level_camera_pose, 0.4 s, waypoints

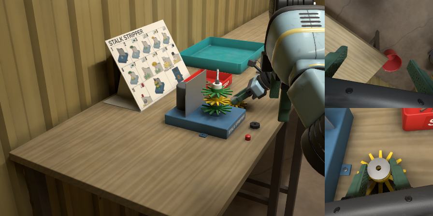R 274 600 1346, -72 65 25, 32 -1 95, 38. L 244 342 740, 0 100 0, -11 0 -99, 110. Base. Camera 629, -1 42 91, 100 2 0
R569650587428565525532499595038 L561586435500600500489500401110 B500500500

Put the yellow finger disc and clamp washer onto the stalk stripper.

R560613573429565527535499594028 L561585435
